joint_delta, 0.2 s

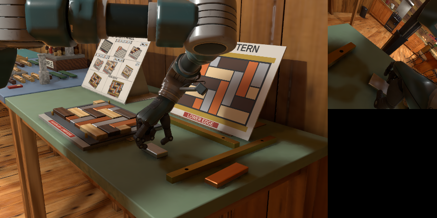R joints 87 64 -114 102 117 -84 -125, 352 -266 866, -3 2 -100, -90 43 4, 28, tips 17 17 107, 16 76 108, 6 44 74, -10 40 66, -22 39 60. Torso joints 717. Base. Camera -379 -698 1232, 84 46 -29, 47 -88 -2

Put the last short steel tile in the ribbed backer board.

R486496499496490517496501t500501500i500500500m500500499r500500500l500500500
